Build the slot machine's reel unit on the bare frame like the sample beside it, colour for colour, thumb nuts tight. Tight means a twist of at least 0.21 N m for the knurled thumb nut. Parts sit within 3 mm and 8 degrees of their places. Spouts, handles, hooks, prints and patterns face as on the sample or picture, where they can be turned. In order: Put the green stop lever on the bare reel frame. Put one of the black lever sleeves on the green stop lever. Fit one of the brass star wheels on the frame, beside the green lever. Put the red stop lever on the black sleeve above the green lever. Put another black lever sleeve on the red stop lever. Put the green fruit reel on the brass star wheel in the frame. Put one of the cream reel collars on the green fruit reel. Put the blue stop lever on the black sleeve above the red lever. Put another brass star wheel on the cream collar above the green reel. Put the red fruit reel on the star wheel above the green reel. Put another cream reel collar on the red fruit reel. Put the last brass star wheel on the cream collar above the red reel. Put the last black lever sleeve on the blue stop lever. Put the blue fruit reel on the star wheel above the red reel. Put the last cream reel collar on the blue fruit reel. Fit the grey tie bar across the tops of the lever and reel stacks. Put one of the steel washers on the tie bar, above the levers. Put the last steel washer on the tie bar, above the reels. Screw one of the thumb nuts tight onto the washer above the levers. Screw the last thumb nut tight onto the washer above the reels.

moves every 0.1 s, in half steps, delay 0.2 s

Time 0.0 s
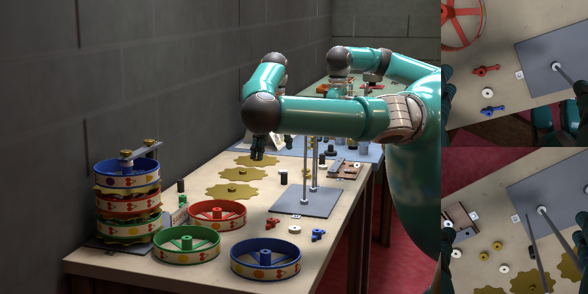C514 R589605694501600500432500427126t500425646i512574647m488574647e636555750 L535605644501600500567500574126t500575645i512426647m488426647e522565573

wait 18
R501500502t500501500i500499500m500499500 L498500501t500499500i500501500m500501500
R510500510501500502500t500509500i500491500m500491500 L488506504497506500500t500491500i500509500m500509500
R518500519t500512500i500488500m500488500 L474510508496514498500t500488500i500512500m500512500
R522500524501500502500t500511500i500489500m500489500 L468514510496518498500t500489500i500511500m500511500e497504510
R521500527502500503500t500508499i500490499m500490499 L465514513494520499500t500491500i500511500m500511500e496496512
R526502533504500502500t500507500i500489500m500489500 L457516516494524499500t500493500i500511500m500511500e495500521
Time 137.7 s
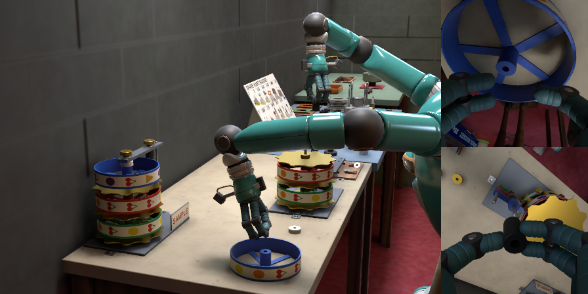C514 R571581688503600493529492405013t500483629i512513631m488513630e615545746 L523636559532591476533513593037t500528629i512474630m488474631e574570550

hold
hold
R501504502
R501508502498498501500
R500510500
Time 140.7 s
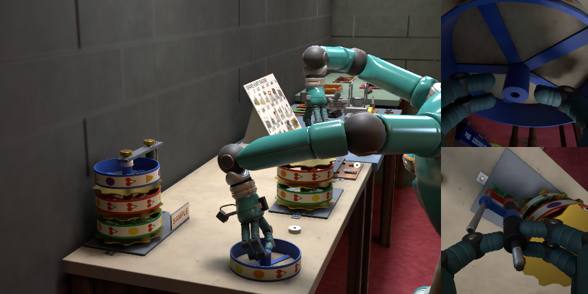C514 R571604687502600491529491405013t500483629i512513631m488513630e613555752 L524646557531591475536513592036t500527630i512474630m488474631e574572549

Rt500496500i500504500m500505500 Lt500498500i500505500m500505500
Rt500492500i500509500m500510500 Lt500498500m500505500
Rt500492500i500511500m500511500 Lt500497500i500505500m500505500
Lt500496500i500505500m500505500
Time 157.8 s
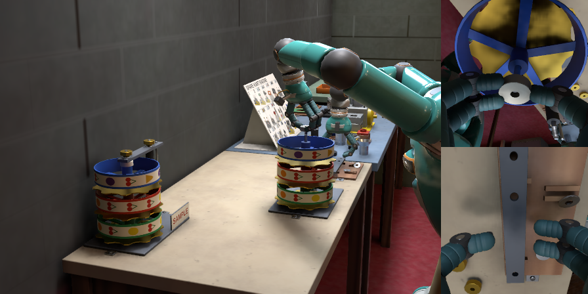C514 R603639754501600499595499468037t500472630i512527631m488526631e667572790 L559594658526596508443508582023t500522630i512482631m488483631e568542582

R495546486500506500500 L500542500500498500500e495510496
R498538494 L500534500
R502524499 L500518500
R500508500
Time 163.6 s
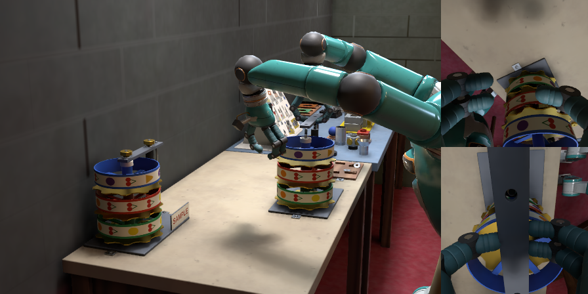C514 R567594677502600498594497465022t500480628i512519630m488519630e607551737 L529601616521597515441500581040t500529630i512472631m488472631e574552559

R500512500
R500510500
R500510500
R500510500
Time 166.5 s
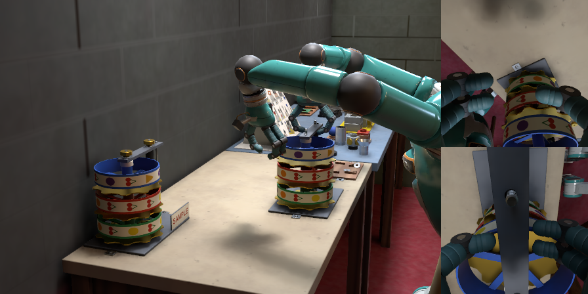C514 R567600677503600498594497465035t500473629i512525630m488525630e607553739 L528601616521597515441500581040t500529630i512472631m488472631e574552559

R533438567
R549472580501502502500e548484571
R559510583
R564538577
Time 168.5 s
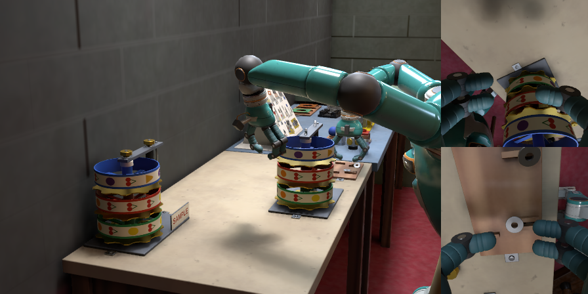C514 R609640739501600500592499460035t500473630i512525630m488525630e663570789 L529601616521597515441500581040t500529630i512472631m488472631e574552559

R500500500
R500504500t500501500
R498518494i500499500m500499500
R495534489
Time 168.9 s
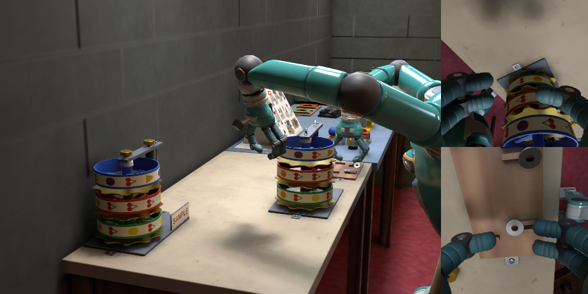C514 R609640739500600500592500460035t500473630i512525630m488525630e662570789 L529601616521597515441500581040t500529630i512472631m488472631e574552559

R495540489
R497536495
R499520498
hold
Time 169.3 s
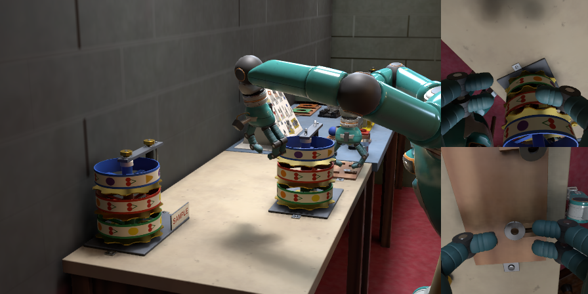C514 R608647737501600500592499460033t500474630i512525630m488525630e659574789 L528601616521597515441500581040t500529630i512472631m488472631e574552559

Rm500501501
Ri500501501
Rt500504500i500497501m500497501
Rt500505500i500496501m500496501
Ri500496501m500496501
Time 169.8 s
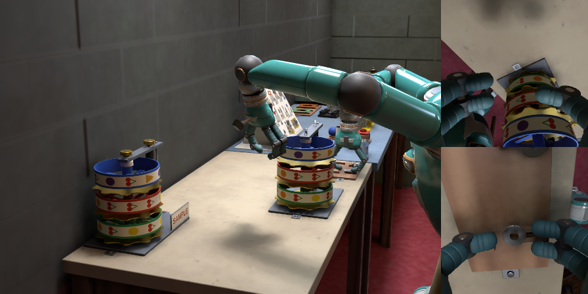C514 R608648737501600500592499460032t500474630i512524630m488524630e659574789 L529601616521597515441500581040t500529630i512472631m488472631e574552559

Rt500504500i500496501m500496501
Ri500496501m500496501
Rt500502500i500496501m500496501
Rt500503500i500496501m500496501
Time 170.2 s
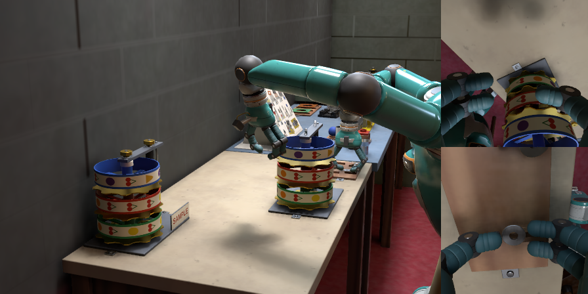C514 R608648737501600500592499460023t500480630i512520630m488520630e659574789 L529601616521597515441500581040t500529630i512472631m488472631e574552559

Rt500503499i500495500m500495500
Rt500504499i500495500m500495500
Rt500499499i500500501m500495500
Rt500500499i500499500m500499500
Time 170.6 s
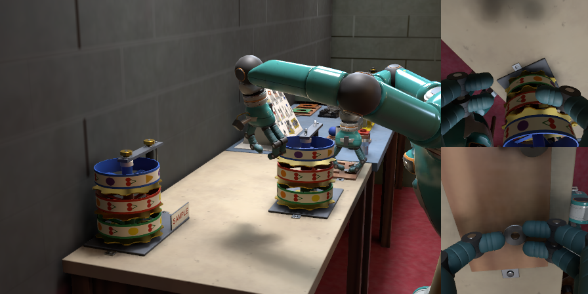C514 R608648737501600500592499460015t500482630i512515630m488515630e659574789 L529601616521597515441500581040t500529630i512472631m488472631e574552559

Rt500502498i500498499m500499499
hold
Rt500504499m500498500
Ri500498500m500498500
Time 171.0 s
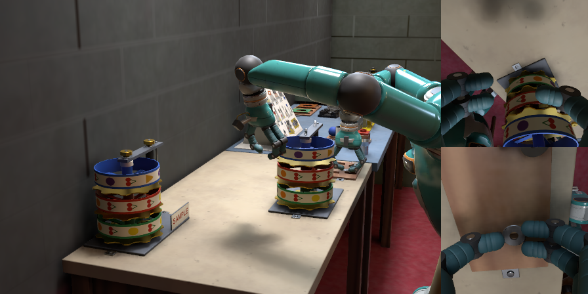C514 R608648737501600500592499460015t500482629i512515630m488514630e659574789 L529601616521597515441500581040t500529630i512472631m488472631e574552559

hold
hold
R500488500
R498470494500504500500
R489448474500512500500
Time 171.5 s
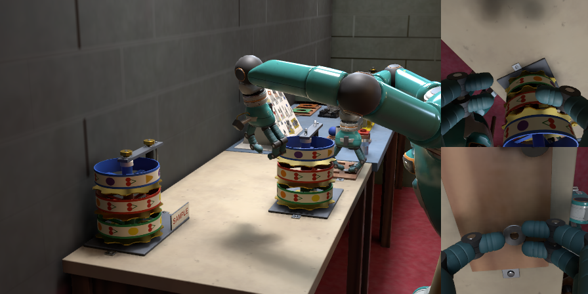C514 R608648737501600500592499460015t500482629i512515630m488514630e659573789 L529601616521597515441500581040t500529630i512472631m488472631e574552559

R478434452500520500500
R471422437500526500500e436472474
R469418431500528500500e431462468
R470418430500528500500
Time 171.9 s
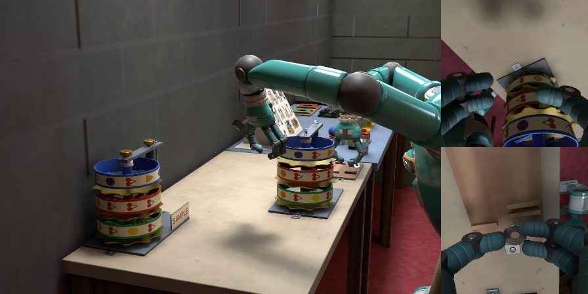C514 R605636730500600500587500451015t500483629i512515631m488515631e650569786 L529601616521597515441500581040t500529630i512472631m488472631e574552559

R470420430499530498500i500496498m500497498
R469418429499530498500
R468418430500530500500
R467416433500530500500
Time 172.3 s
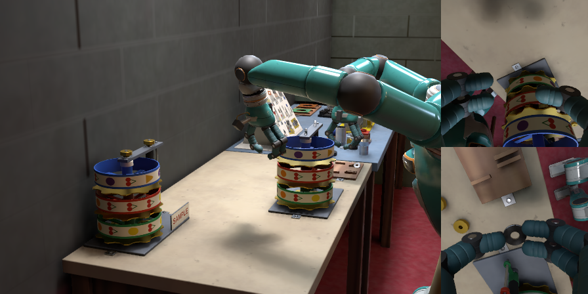C514 R599621717501600500576499435015t500483629i512515631m488515631e639563780 L529601616521597515441500581040t500529630i512472631m488472631e574552559

R465416437500530500500e453446437
R459418438500530500500
R453422440500530500500
R436438444498530501500
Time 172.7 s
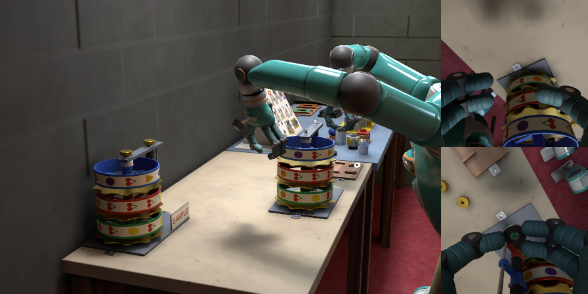C514 R591600701501600500557500418015t500482630i512515631m488515630e625550763 L529601616521597515441500581040t500529630i512472631m488472631e574552559

R423454449498530501500
R427476463500526500500
R441492475501518502500e478490455
R466500490501510502500e490494475
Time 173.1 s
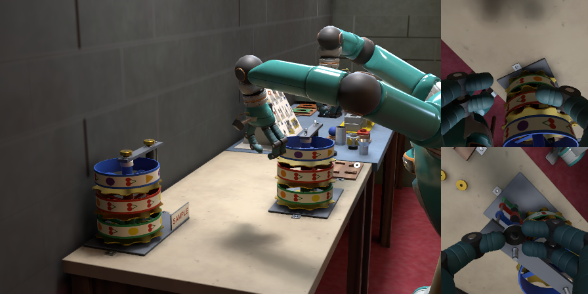C514 R577588689501600499538499407015t500482630i512515631m488515630e616546748 L529601616521597515441500581040t500529630i512472631m488472631e574552559

hold
hold
hold
hold
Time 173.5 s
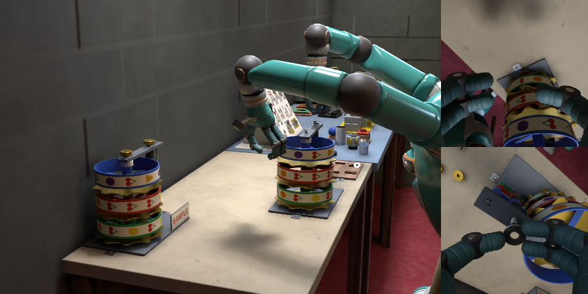C514 R571588687501600500531500405015t500482630i512515631m488515630e614545745 L529601616521597515441500581040t500529630i512472631m488472631e574552559

R500504500498500501500
R500510500
R500512500500500503500
R500512500500500503500
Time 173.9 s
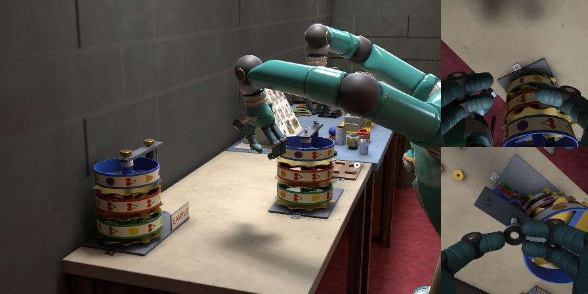C514 R571588687500600500532500405015t500482630i512515631m488515630e614545745 L529601616521597515441500581040t500529630i512472631m488472631e574552559

R501512502498500504500t500502499
R501512502
R500510500
R500510500
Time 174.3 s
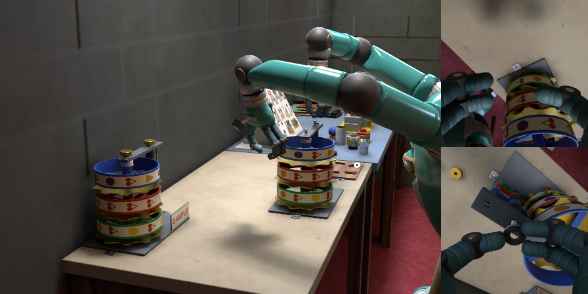C514 R571591687498600499532499405015t500482630i512515631m488514630e615546748 L529601616521597515441500581040t500529630i512472631m488472631e574552559

R500512500
R498512501
R498510501
hold
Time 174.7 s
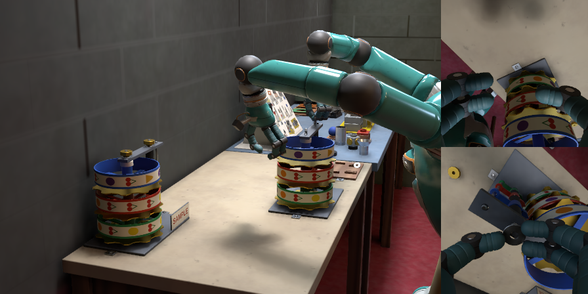C514 R571593687498600499532499405015t500482630i512515631m488514630e614548748 L529601616521597515441500581040t500529630i512472631m488472631e574552559

hold
hold
R500508500
R500514500
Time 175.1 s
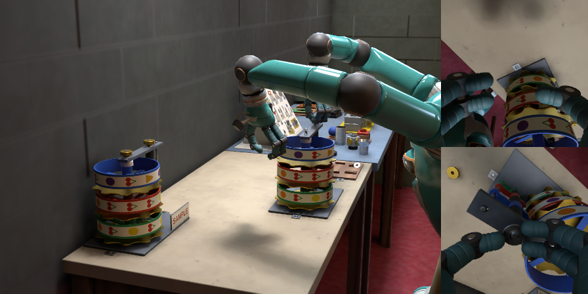C514 R571594687498600499532499405015t500482630i512515631m488514630e614548748 L529601616521597515441500581040t500529630i512472631m488472631e574552559

R500518500
R500516500
hold
hold
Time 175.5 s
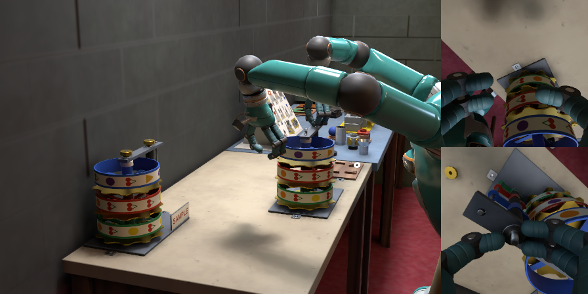C514 R571597687498600499532499405015t500482630i512515631m488514630e614549749 L529601616521597515441500581040t500529630i512472631m488472631e574552559

R500502500
hold
Rt500502500i500497498m500498499
Rt500501500i500499500m500499500
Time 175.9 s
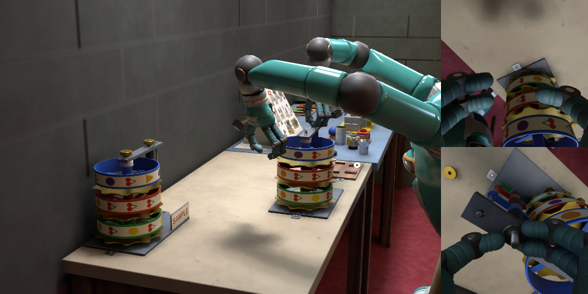C514 R571598687498600499532499405015t500482630i512515630m488514630e614550749 L529601616521597515441500581040t500529630i512472631m488472631e574552559

Rt500499500i500501500m500501500
Rt500498500i500502500m500502500
Rt500496500i500504500m500504500
Rt500494501i500505500m500505500
Rt500490501i500511500m500509500
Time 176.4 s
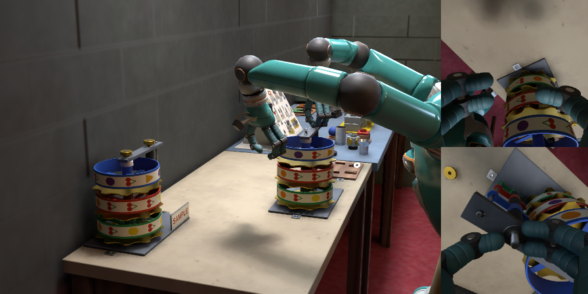C514 R571598687498600499532499405018t500481629i512516630m488516630e613550749 L529601616521597515441500581040t500529630i512472631m488472631e574552559

Rt500490501i500511500
Ri500507500
Rt500494501i500501500
R501496502t500497501
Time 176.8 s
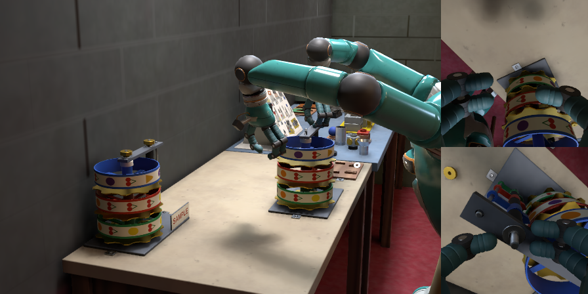C514 R571598687498600499532499405036t500472629i512526630m488524630e613550749 L529601616521597515441500581040t500529630i512472631m488472631e574552559

R507474503
R515450507500496497500t500501500
R544448521504486492500t500504500e522474511
R571466538507478485500t500505499e532478529
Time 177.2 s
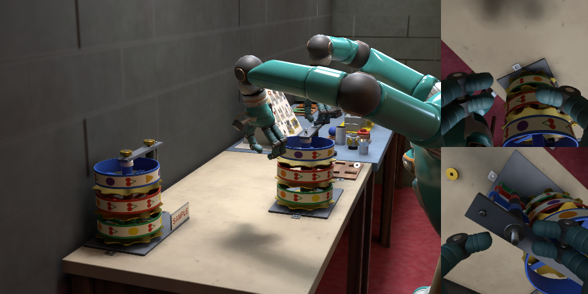C514 R572593688499600499533499405038t500469630i512525630m488525630e615548749 L528601616521597515441500581040t500529630i512472631m488472631e574552559

R578502558507474483500t500504500
R570534571509472481500t500502500
R559558576512472482500
R552564574511474485500e530534553
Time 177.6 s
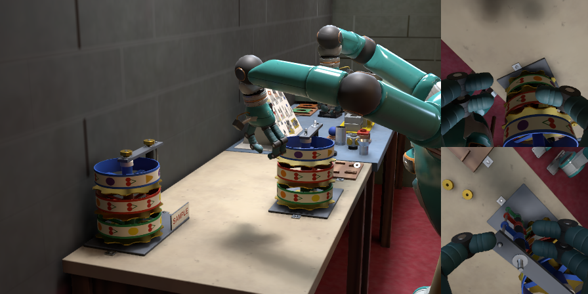C514 R588592700509599505549500413033t500474630i512525630m488525630e621547758 L529601616521597515441500581040t500529630i512472631m488472631e574552559

R549566573512474486500e533526547
R550566575512474486500e540510540
R550566575512476486500e542512539
R549566573514476488500e538524540
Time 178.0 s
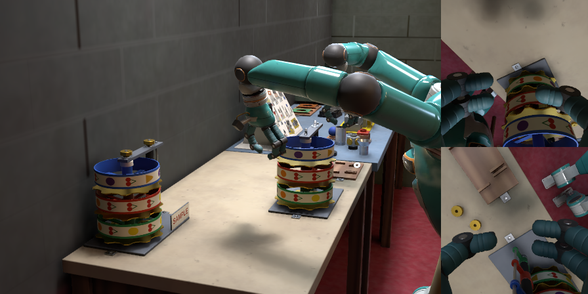C514 R599606716518597516566501424033t500474630i512525630m488525630e629553769 L529601616521597515441500581040t500529630i512472631m488472631e574552559

R547568574514474488500e538530540
R547568577515474490500
R547568577515476490500
R544566577515476490500
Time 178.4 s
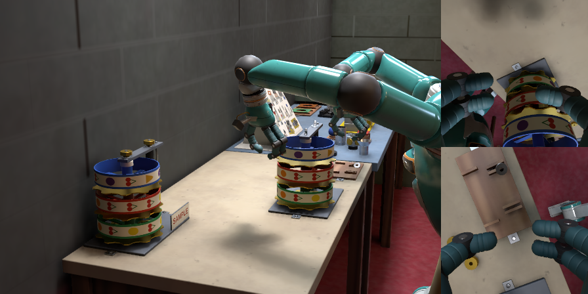C514 R610621732521593529579501438033t500474630i512525630m488525630e638559777 L529602616521597515441500581040t500529630i512472631m488472631e574552559

R540568577516474491500
R539566576515474494500
R532554563514480495500
R522540545509486496500
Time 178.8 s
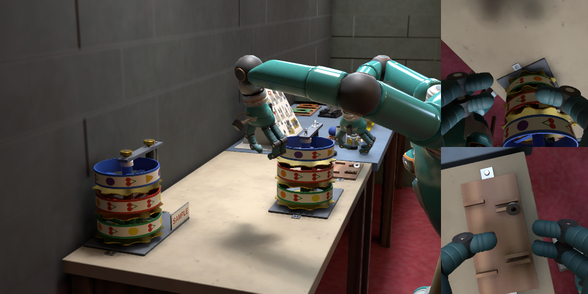C514 R619635749520588543589502454033t500474630i512525630m488525630e647566784 L528601616521597515441500581040t500529630i512472631m488472631e574552559

R510522525506492498500
hold
hold
hold
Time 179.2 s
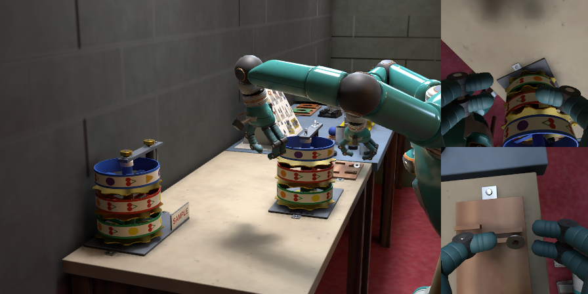C514 R622640756519585549592502461033t500474630i512525630m488525630e651569786 L529601616521597515441500581040t500529630i512472631m488472631e574552559

hold
R497516495494500502500e498500497
R495534489491500504500
R497540492492500503500
R498534497
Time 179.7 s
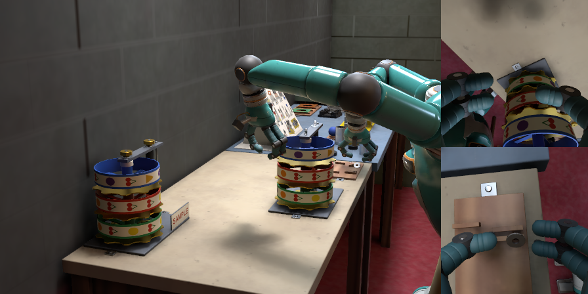C514 R621644755518587546592502461033t500474630i512525630m488525630e651570786 L529601616521597515441500581040t500529630i512472631m488472631e574552559

R499520498498500501500
hold
hold
hold
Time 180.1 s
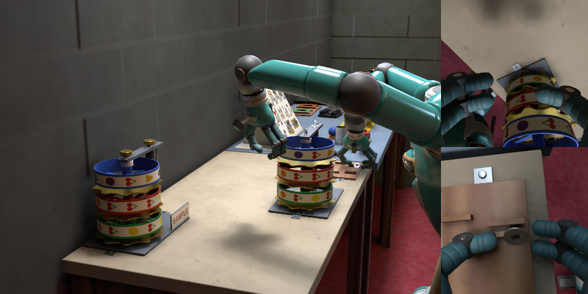C514 R621648754517588545592502461033t500475629i512525630m488525630e650572786 L529601616521597515441500581040t500529630i512472631m488472631e574552559

Rt500503500i500496500m500496500
Rt500504500m500495500
Ri500495500
Rt500503500i500496500m500495500
Ri500496500m500501500
Rt500502501i500496501m500501500
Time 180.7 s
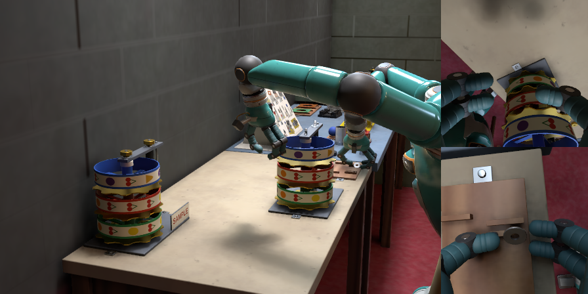C514 R621648754517588544592502461027t500477629i512521630m488521630e650572786 L529601616521597515441500581040t500529630i512472631m488472631e574552559

Rt500503501i500496501
Rt500503500i500495500
Rt500504500i500495500
Ri500495500
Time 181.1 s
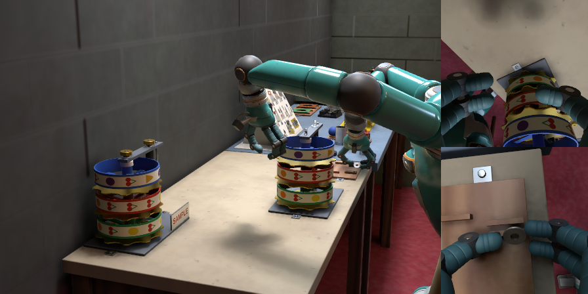C514 R621648754517588544592503461022t500480629i512517631m488522631e650572786 L529601616521597515441500581040t500529630i512472631m488472631e574552559

Rt500503500i500495500
Rt500503501i500495500
Ri500495500
Rt500503501i500495500
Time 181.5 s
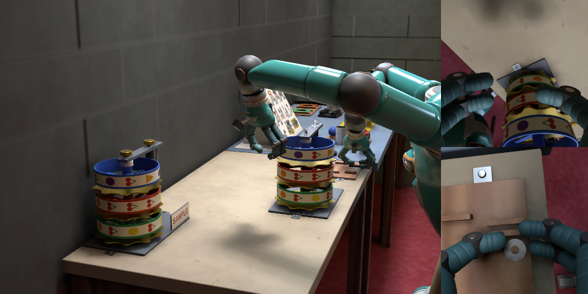C514 R621648754517588544592502461015t500484629i512511631m488522631e650572786 L529601616521597515441500581040t500529630i512472631m488472631e574552559

Rt500503500i500496500
Rt500503500
Rt500503500i500498500
Rt500503500
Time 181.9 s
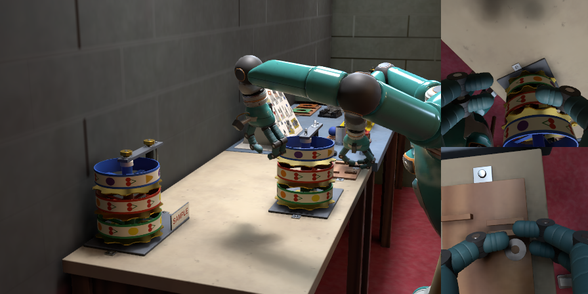C514 R621648754517588544592502461009t500487629i512505631m488522631e650572786 L529601616521597515441500581040t500529630i512472631m488472631e574552559

Rt500503501
Rt500503501
Rt500503501
Rt500503500
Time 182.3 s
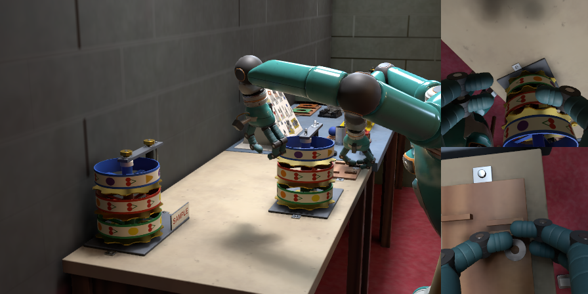C514 R621648754517588544592502461005t500490629i512504631m488522631e650572786 L529601616521597515441500581040t500529630i512472631m488472631e574552559

Rt500499500m500499500
Rt500500499i500498499m500497499
Rt500501499i500497498m500496499
Ri500496498m500497499
hold
Ri500498499
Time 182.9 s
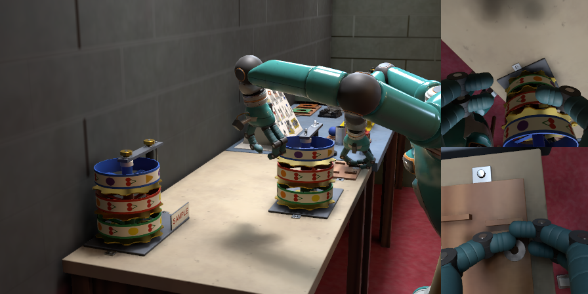C514 R621648754517588544592502461001t500493628i512502630m488521630e650572786 L529601616521597515441500581040t500529630i512472631m488472631e574552559

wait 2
Rt500499500i500501500m500498499
Rt500492501i500509501m500501500
Rt500484502i500516501m500503500
Rt500482502i500521500m500504500
Rt500484502i500516500
Rt500487502
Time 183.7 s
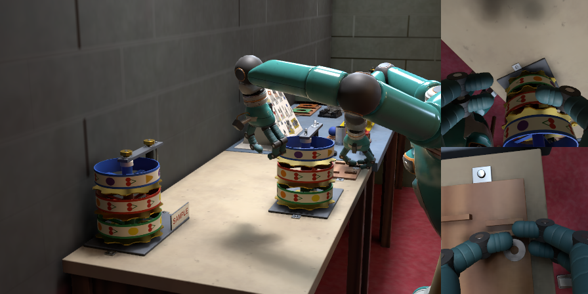C514 R621648754517588544592502461015t500484629i512512631m488522630e650572786 L529601616521597515441500581040t500529630i512472631m488472631e574552559

Rt500490502
hold
Rt500496501
hold
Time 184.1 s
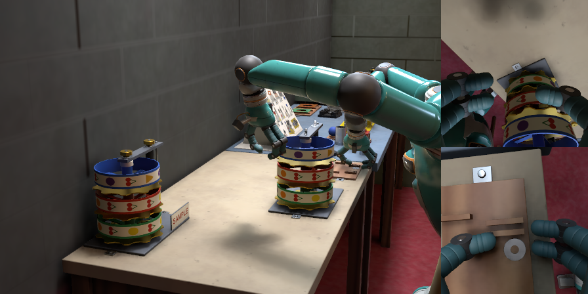C514 R621648754517588544592503461035t500472629i512524631m488525631e650572786 L529601616521597515441500581040t500529630i512472631m488472631e574552559

R501496502t500500501
R501482502
R500470500t500503500
R500468500t500504499
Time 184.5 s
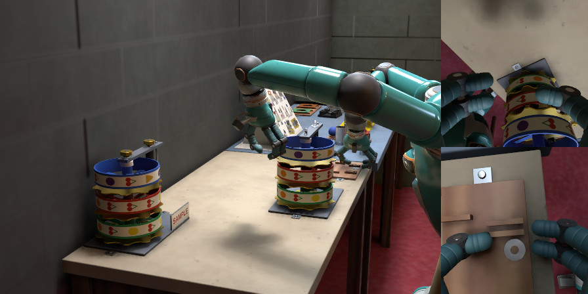C514 R621647754517588544592502461038t500469630i512524631m488525631e651571786 L529601616521597515441500581040t500529630i512472631m488472631e574552559

R500476500t500504499
hold
hold
hold
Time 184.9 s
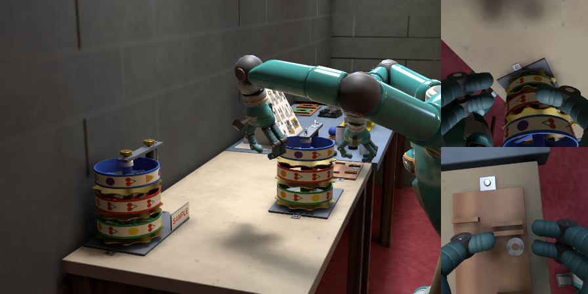C514 R621642754517588544592502461034t500473629i512524631m488525631e652569786 L529601616521597515441500581040t500529630i512472631m488472631e574552559

R500500500492500503500
R499500498485500506500
R499500498479500508500
R499500498473500510500
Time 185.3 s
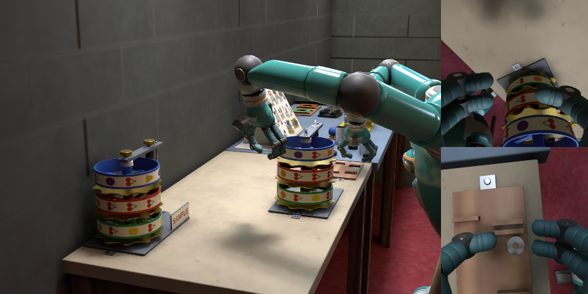C514 R621642754515591539592502460033t500474629i512524631m488525631e656568787 L528601616521597515441500581040t500529630i512472631m488472631e574552559

R500500500468500510500
R497500500469500512500
R499500498469500512500
R498502497471500511500
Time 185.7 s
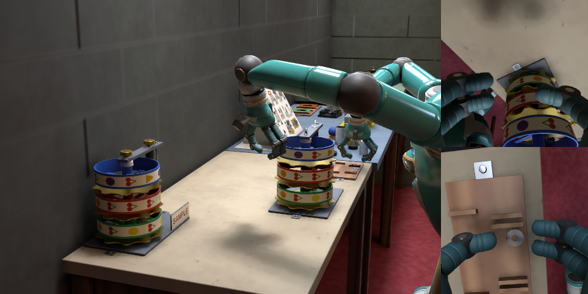C514 R621642753509597521592500460033t500474629i512524631m488525631e666567789 L529601616521597515441500581040t500529630i512472631m488472631e574552559

R495516493476500507500
R495532489482500505500
R496540491
R497536495497500502500
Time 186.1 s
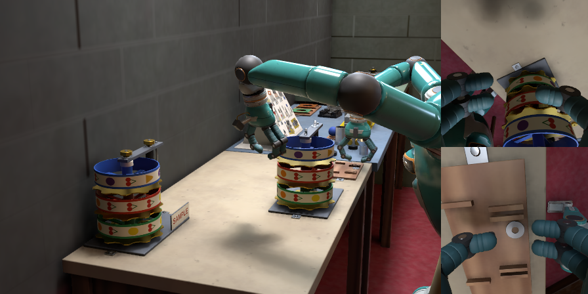C514 R619646751502600501592499460033t500474629i512524631m488525631e678567790 L529601616521597515441500581040t500529630i512472631m488472631e574552559

R499522498
R502508499
hold
hold
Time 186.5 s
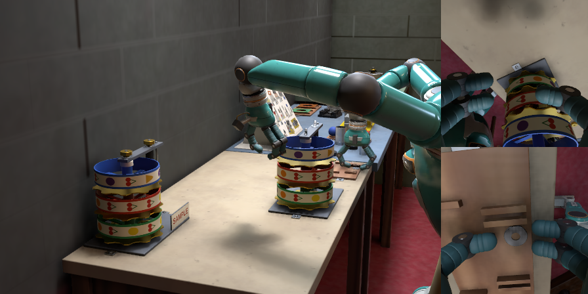C514 R619650750500600499592499460033t500474629i512524631m488525631e677568790 L529601616521597515441500581040t500529630i512472631m488472631e574552559

Rt500503501i500496500m500496500
Rt500504501i500495500m500495500
Ri500495500m500495500
Rt500503500i500499500m500500499
Rt500503500i500501500m500501500
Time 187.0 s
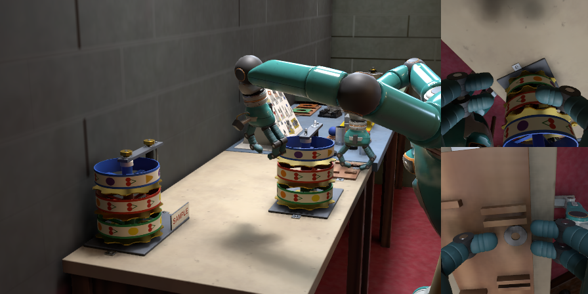C514 R619650750500600499592500460029t500476629i512522631m488523631e677568790 L529601616521597515441500581040t500529630i512472631m488472631e574552559

hold
Rt500503501
Rt500503501
hold
